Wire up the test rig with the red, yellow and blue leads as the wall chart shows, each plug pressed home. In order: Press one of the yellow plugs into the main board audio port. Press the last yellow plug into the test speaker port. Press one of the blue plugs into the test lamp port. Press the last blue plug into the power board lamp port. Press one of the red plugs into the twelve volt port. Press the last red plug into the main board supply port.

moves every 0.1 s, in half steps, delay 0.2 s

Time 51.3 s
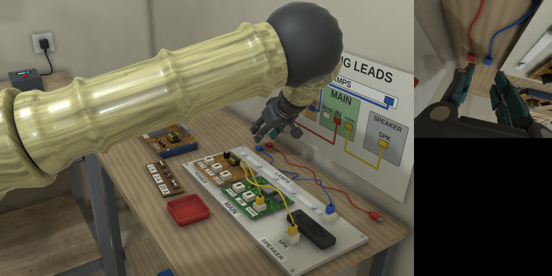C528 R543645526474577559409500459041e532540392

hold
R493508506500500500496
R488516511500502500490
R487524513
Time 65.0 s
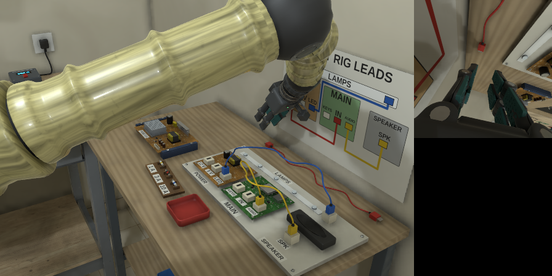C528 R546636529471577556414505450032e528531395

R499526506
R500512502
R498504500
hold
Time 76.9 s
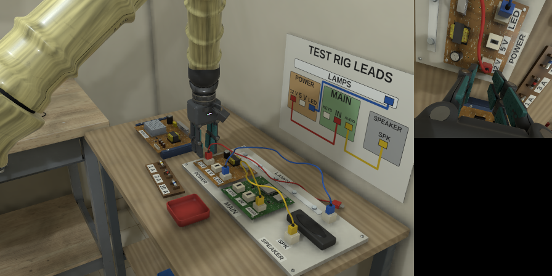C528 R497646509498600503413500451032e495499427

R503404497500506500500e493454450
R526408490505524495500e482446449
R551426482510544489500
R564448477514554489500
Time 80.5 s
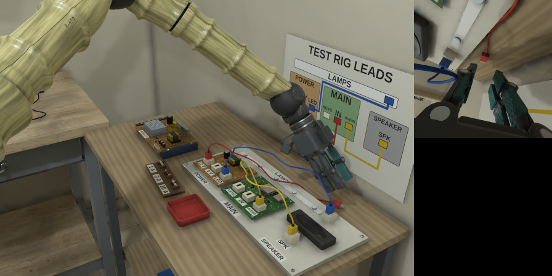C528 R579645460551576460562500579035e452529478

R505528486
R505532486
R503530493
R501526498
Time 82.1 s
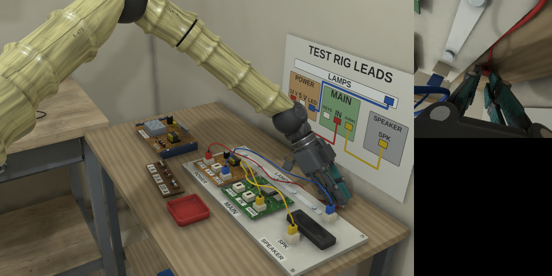C528 R580656456550577460562500578017e456536479

R501482504
R504458509
R506430519502498501500
R503410524503490505500
R495406524509474510500e499388451
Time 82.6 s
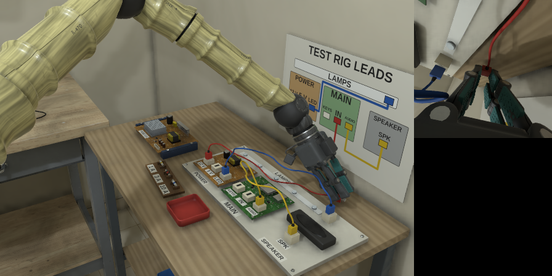C528 R581650458550577460562500578017e455534478

R485414522514458515500e506368429
R478426520516448515500e516360408
R475436516517446510500e531362388
R473444515516444507500e544370371
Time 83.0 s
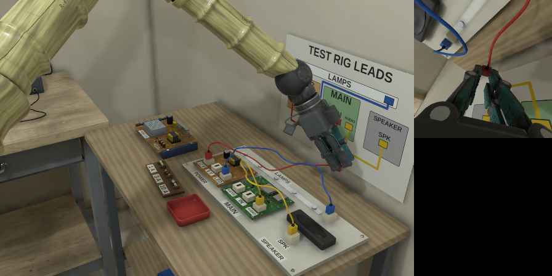C528 R580630464551583478542498591017e455511468

R470448513515442505500e554382352
R462452513510440500500
R454456513505440495500
R445464513500440492500
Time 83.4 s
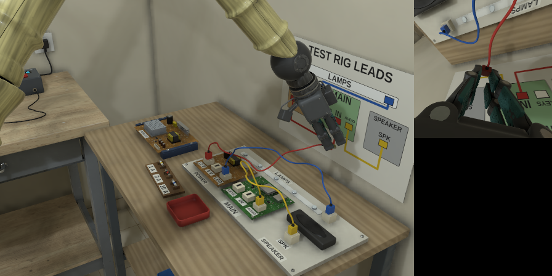C528 R573618468550586510500488599017e462484442

R439472512493440489500
R432480510485442487500
R428486509480444484500
R424490507477446483500
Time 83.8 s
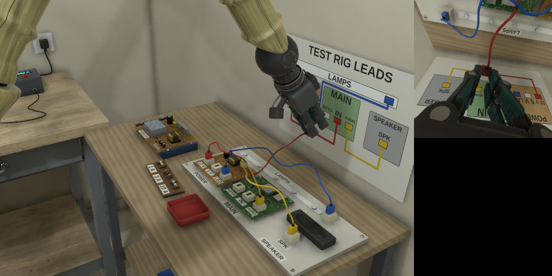C528 R561610471547583531455492589017e470469413

R425494503474448486500
R426496499471448488500
R427500496469448491500
R430504492468448495500
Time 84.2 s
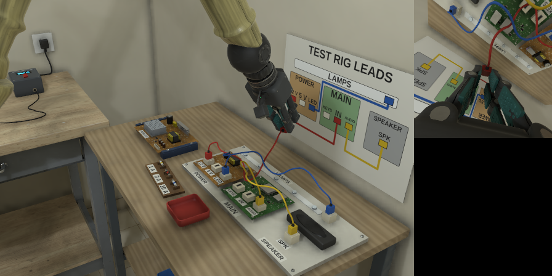C528 R544608472543583535423514562017e464463408

R433506485467448499500
R438508480466450504500
R441512475463450509500
R442516472464450514500
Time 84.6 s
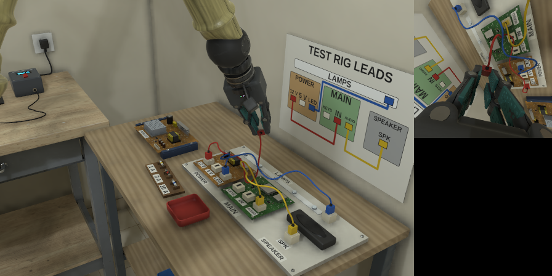C528 R529609469533590530406528522017e459459404

R444518470465452518500
R446526470466452520500
R448538471469452524500
R459566481476460520500
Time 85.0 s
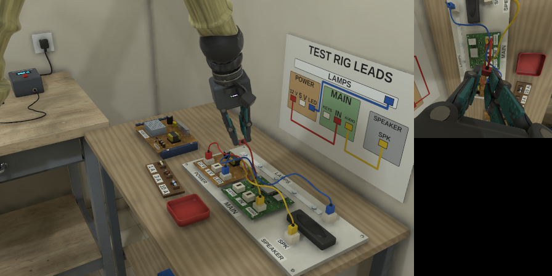C528 R516613463516598514404518478017e466460394

R473592490483472516500
R501604504492486510500
R529600518
R550568519500500500500
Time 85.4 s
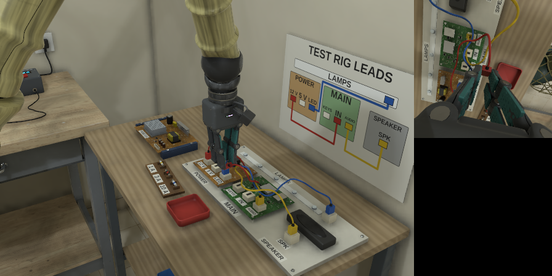C528 R509628459500600500412500452017e482469394

R560530521
R551506517
R531500509
R514498505
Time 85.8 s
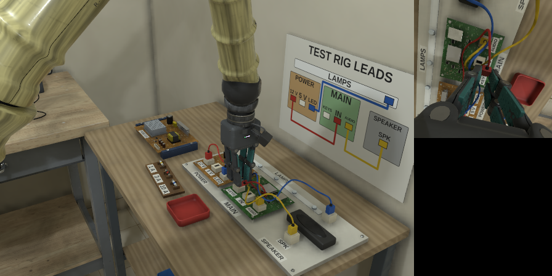C528 R520641464499600500413499451017e493481402

hold
R500500502
hold
hold
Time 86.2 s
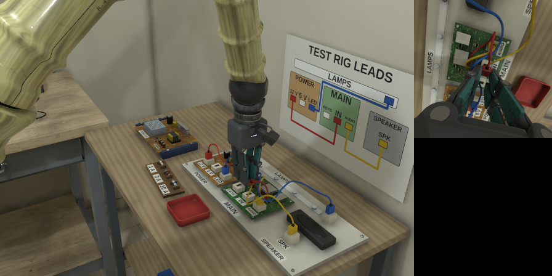C528 R523641465500600500413500451017e496483402

hold
hold
hold
R485498499
R473498498
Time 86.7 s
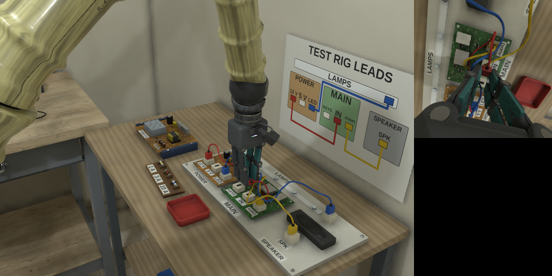C528 R523641465500600500413500451017e496483402

R464498496
R460500495
R464510494
R472518494
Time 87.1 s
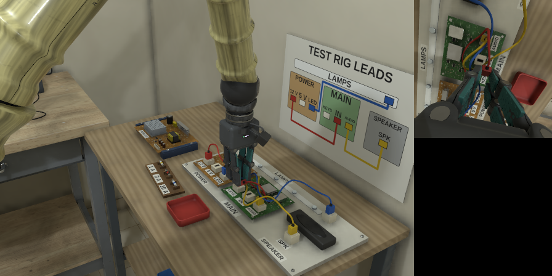C528 R517641464500600500413500451017e493482404

R481518496
R489514496
hold
hold
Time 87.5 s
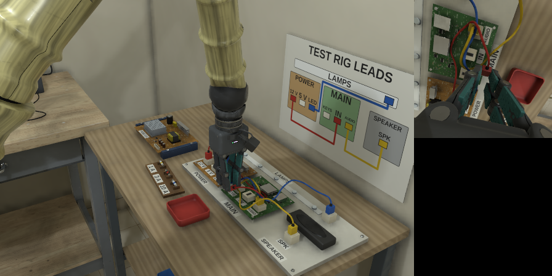C528 R511645463500600500413500451017e490481408

hold
R496480501
R494460499
R491446498
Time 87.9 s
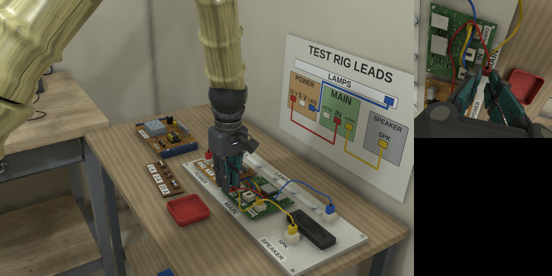C528 R511645463500600500413500451017e490481408

R487442497
R481444496
R477448497
R479460497
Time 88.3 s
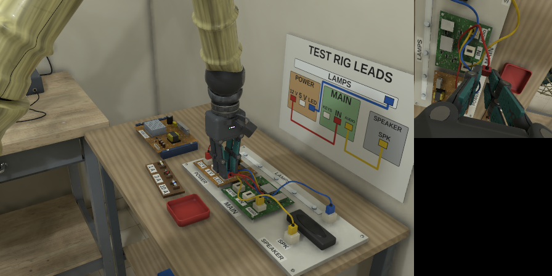C528 R509633462500600500413500451017e486475401

R485476497
hold
hold
R500500500
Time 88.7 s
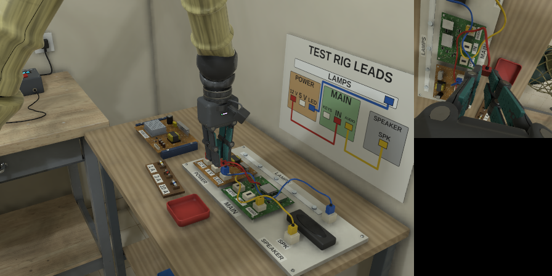C528 R505625462500600500413500451017e481469396

hold
hold
hold
R485504495
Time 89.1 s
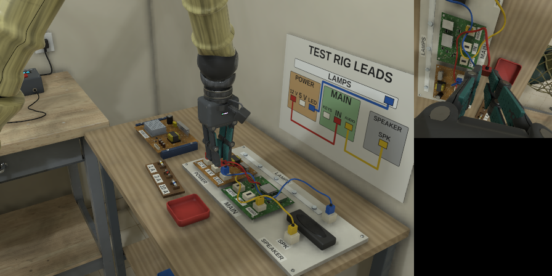C528 R505625462500600500413500451017e482469396

R469510491
R465516490
R467524489
R480536494
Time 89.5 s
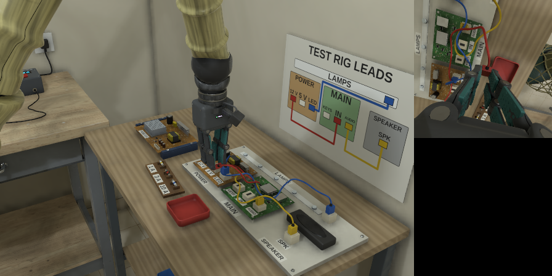C528 R501627460500600500413500451017e480469397

R491546498
R496550501
R499546502
R507542504
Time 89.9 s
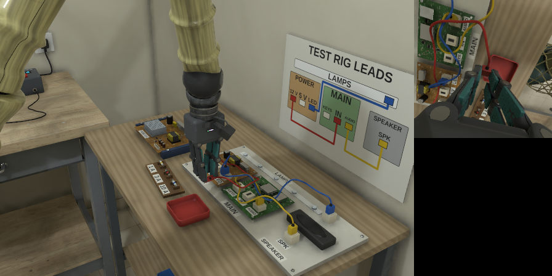C528 R498636459500600500413500451017e479471404

R516536509
R530522514
R541508517
R545500516
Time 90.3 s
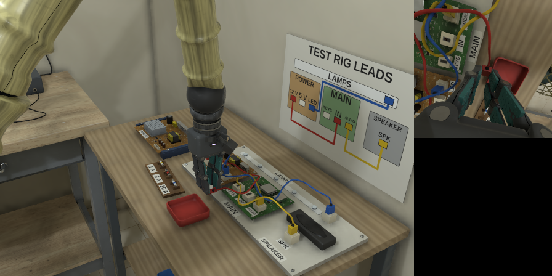C528 R500645461500600500413500451017e483477412

R545498516
R545496516
R544496512
R542496511
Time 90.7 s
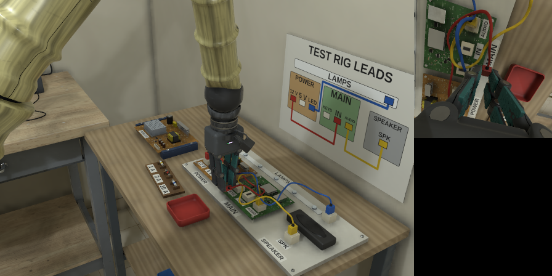C528 R510645464500600500413500451017e489481410

R535498508
R524498507
R514498505
R504498501
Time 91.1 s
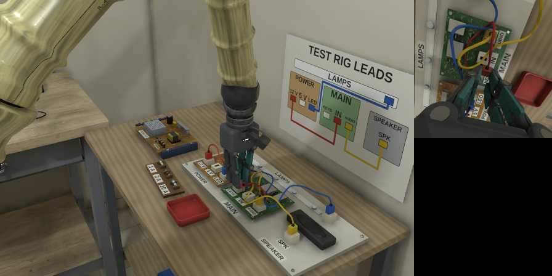C528 R519645467500600500413500451017e494484407

hold
R500500500
hold
hold
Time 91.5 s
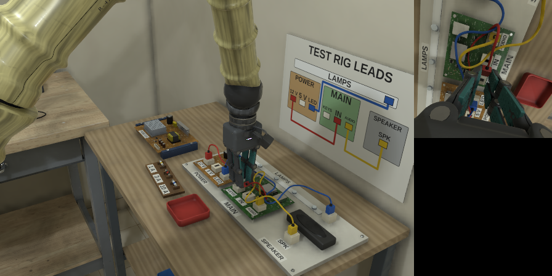C528 R520644467500600500413500451017e495485407

hold
R498498500500500500508
hold
hold
hold
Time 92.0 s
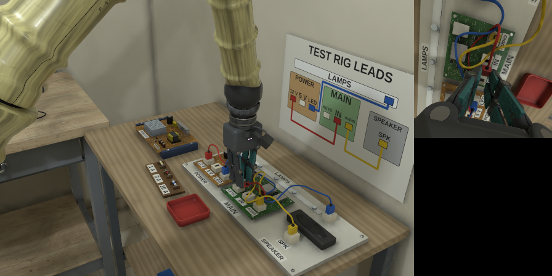C528 R520645467500600500413500451017e495485407

R500502500
R500510500
R499516502
R499514502
R499508502
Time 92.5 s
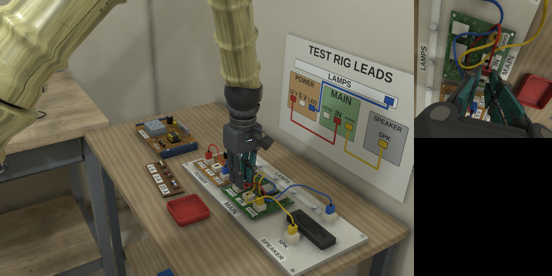C528 R520646467500600500413500451017e495486408

R497502503
R494496508
R493492512
R491490514
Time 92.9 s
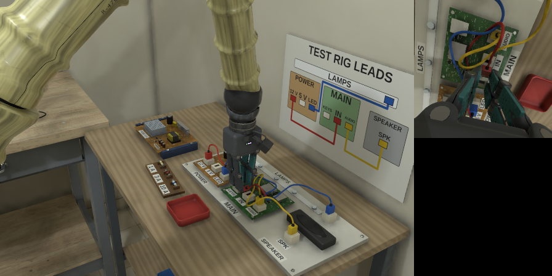C528 R520648468500600500413500451017e495487410

R489492515
R491494514
R491494512
R492496510
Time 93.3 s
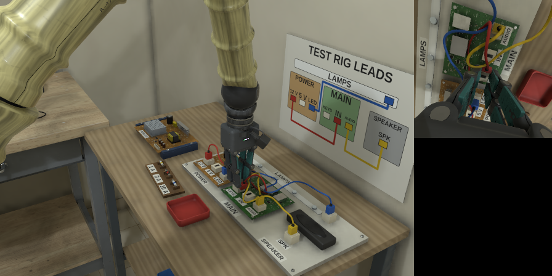C528 R519646470500600499413500451018e494486411

R494498508
R496498507
R497496505
R498492500502500500490
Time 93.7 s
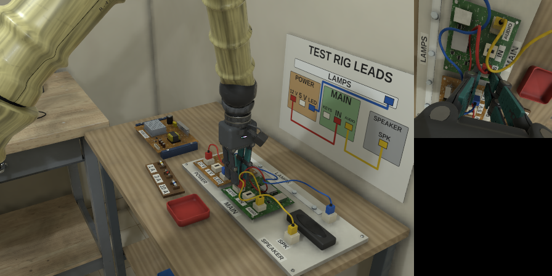C528 R518646472500600499413500451017e493486412

R500486498
R502482491
R507480484
R510484481
